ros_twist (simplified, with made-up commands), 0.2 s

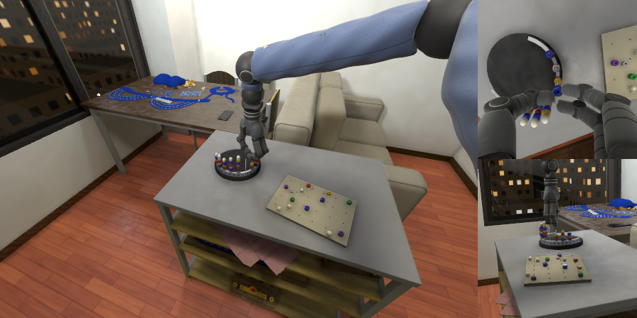R 813 19 122, 1 -1 -100, -71 -71 0, 6, tips 0 -16 159, 15 16 161, -15 10 158. Base. Camera 143 5 623, 78 7 -62, 9 -100 0

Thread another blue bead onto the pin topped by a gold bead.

twist: {linear: {x: 0.007, y: -0.005, z: -0.055}, angular: {x: 0.00, y: 0.00, z: 0.00}}
gripper: {position: 0.000}
thumb: {thumb_x: 0.000, thumb_y: 0.000, thumb_z: 0.000}
index: {index_x: 0.000, index_y: 0.000, index_z: 0.000}
middle: {middle_x: 0.000, middle_y: 0.000, middle_z: 0.000}
cmd_vel: {linear: {x: 0.000, y: 0.000}, angular: {z: 0.00}}
